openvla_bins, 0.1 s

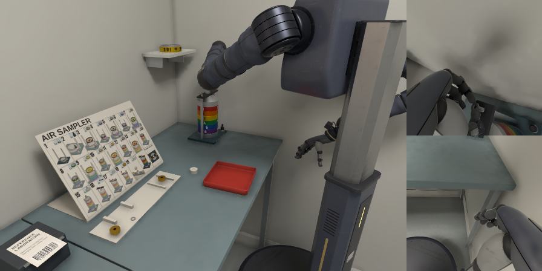R 480 112 1210, -25 96 11, -59 -24 77, 96, tips 15 -12 123, 21 106 124, 4 106 125, -13 107 122, -28 104 102. L 50 -258 1391, 0 92 39, 34 36 -87, 4, tips 17 -33 107, 18 -59 108, 6 -44 67, -10 -42 60, -22 -41 54. Camera 572, -1 -92 -40

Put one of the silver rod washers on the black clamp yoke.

128 128 128 128 128 128 255 128 128 128 128 128 128 128 128 128 128 128 128 128 128 128 128 129 128 128 128 128 1 128 128 128 128 128 128 128 128 128 128 128 128 128 128 128
